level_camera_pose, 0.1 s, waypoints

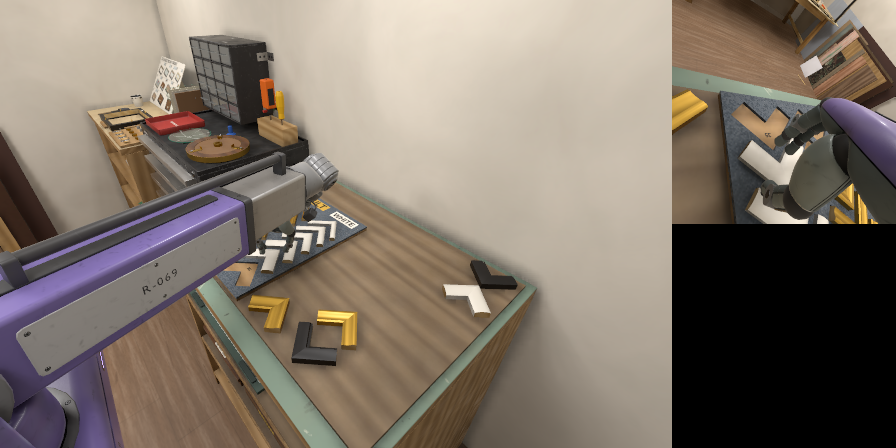R -150 511 639, -2 100 2, -100 -2 0, 40, tips 15 20 122, 24 75 123, 6 75 123, -8 32 78, -19 33 70. Base. Camera 590, 0 57 82, 100 -1 0
R462628410498600502400498500040t500500500i500500500m500500500r500500500l500500500 B500500500

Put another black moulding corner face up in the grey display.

R471628389498600501400498503040 B500499500
